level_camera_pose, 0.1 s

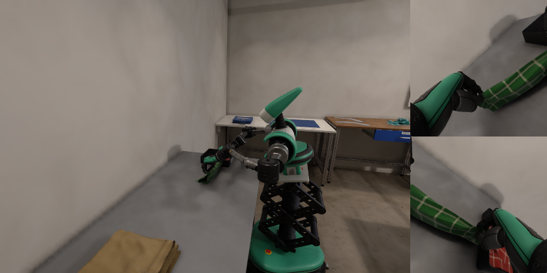R 108 601 1391, -18 98 8, -88 -20 43, 0, tips 14 48 120, 19 59 125, 4 57 124, -12 53 122, -28 55 109. L 11 590 1194, -19 98 9, 87 21 -44, 0, tips 18 -49 121, 20 -61 127, 4 -53 124, -13 -50 122, -27 -52 110. Base. Camera 681, 0 29 96, 100 1 0
R527650598482598508412480543000t500500500i500500500m500500500r500500500l500500500 L503647548481598509587521456000t500500500i500500500m500500500r500500500l500500500 B500500500

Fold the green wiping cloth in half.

R528650597483598507411481542000t505521488i500481492m501494497 L504648548482598508588520457000t502479488i499522491m501505498
